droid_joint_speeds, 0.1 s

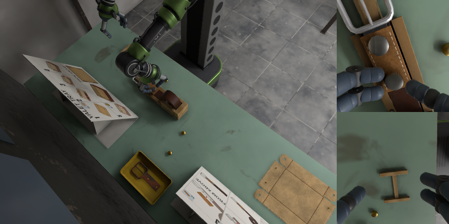R joints -27 -11 103 -19 -58 -149, 427 -80 128, -2 0 -100, -100 -2 2, 69, tips 0 -43 145, 12 42 146, -12 42 146. L joints -1 21 50 -15 -106 -22, 503 238 41, 3 -1 -100, -91 40 -3, 23, tips 0 23 129, 12 -18 131, -12 -17 131. Torso joints 811. Base. Camera 757 661 903, -23 -31 -92, -70 71 -6

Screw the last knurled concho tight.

[0.00, -0.01, 0.01, 0.00, 0.00, 0.00, 0.45, 0.000, 0.000, 0.000, 0.000, 0.000, 0.000, 0.000, 0.000, 0.000, 0.28, -0.08, 0.14, 1.26, 0.09, 1.95, 0.79, 0.000, 0.000, 0.000, 0.000, 0.000, 0.000, 0.000, 0.000, 0.000, 0.000, 0.000, 0.000, 0.00]
